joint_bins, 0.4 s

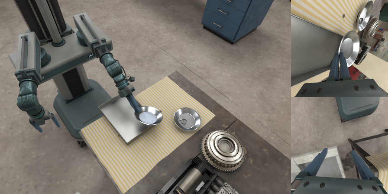R joints 20 2 5 0 -90 0, 433 -308 754, 0 1 -100, 34 94 0, 80. L joints -9 13 47 -12 -41 -45, 687 97 839, 77 1 -64, 56 49 67, 3. Torso joints 503. Camera 1132 -227 1673, -46 39 -79, 63 77 1

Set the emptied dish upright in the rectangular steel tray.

128 128 128 128 128 128 255 87 121 121 62 82 169 0 128
